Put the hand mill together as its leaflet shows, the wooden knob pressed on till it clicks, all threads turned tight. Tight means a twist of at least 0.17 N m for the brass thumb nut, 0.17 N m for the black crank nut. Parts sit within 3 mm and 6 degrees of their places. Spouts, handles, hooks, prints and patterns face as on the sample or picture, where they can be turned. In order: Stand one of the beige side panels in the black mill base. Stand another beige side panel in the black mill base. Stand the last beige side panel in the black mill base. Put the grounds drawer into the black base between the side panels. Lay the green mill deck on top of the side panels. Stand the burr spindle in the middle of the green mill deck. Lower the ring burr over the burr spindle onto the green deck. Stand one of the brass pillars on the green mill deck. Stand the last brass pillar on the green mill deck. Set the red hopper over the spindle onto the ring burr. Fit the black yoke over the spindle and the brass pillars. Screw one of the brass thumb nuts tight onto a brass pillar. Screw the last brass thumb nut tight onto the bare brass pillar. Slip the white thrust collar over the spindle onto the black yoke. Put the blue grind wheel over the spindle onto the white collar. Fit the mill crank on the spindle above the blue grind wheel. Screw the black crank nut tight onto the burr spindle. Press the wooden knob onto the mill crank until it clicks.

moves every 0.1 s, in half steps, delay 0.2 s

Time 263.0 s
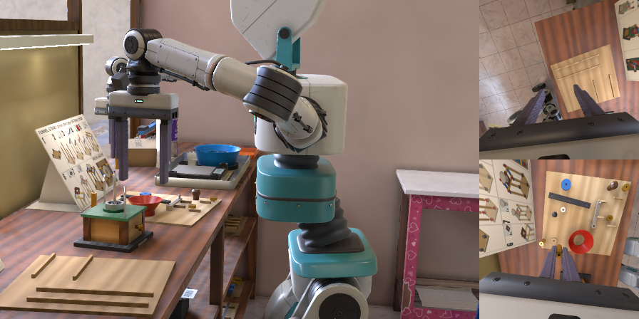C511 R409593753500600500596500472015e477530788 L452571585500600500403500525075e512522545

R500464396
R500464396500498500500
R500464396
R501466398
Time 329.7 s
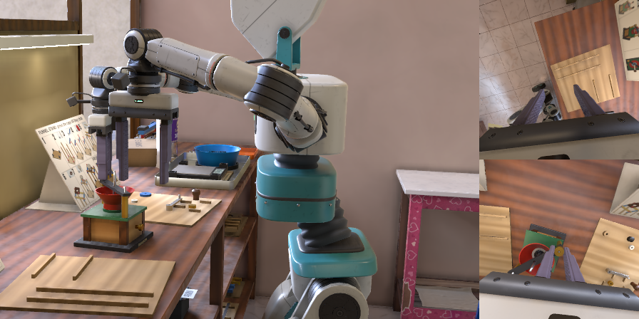C511 R409597703500600500521500598024e460532759 L452571585500600500403500525075e512521545

R500502500500610500500
R500502500500608500500
R500502500500608500500
R500502500498610501500e503488501
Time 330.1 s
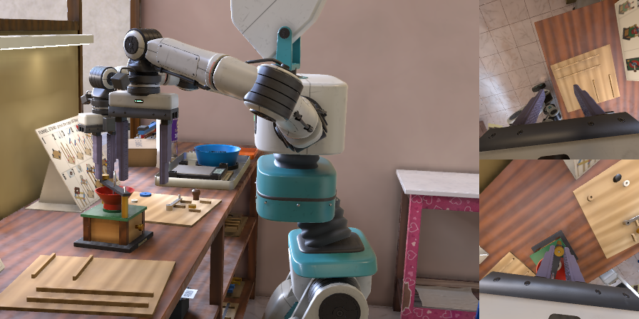C511 R409597703500600500586500550024e460529758 L452571585500600500403500525075e512521545

R500502500498610501500
R500502500500608500500
R500502500500608500500
R500502500500610500500e503486497
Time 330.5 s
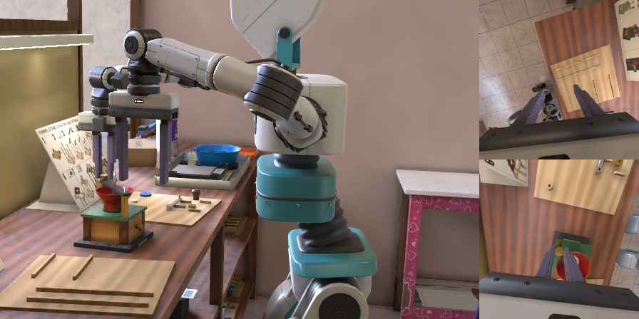C511 R409597703500600500596500471024e461527758 L452571585500600500403500525075e512521545

R500502500500610500500
R500502500500608500500
R500502500500608500500
R500502500500610500500
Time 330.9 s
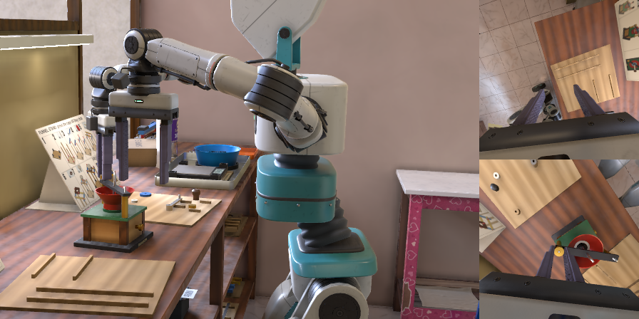C511 R409597703500600500544500410024e461525757 L452571585500600500403500525075e512521545

R500502500500610500500e505484496
R500502500500608500500
R500502500500608500500
R500502500500610500500
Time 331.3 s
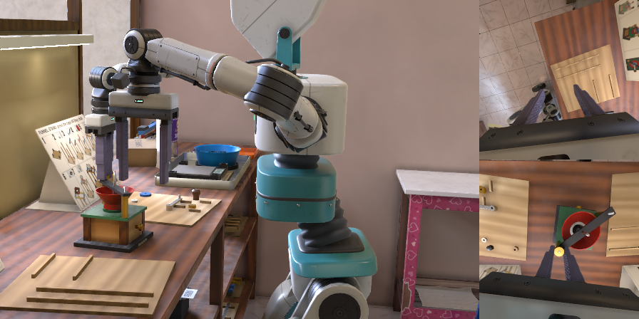C511 R409597703500600500464500407024e462522756 L452571585500600500403500525075e512521545

R500502500500610500500
R500502500500608500500
R500502500500608500500e506480489
R500502500500610500500
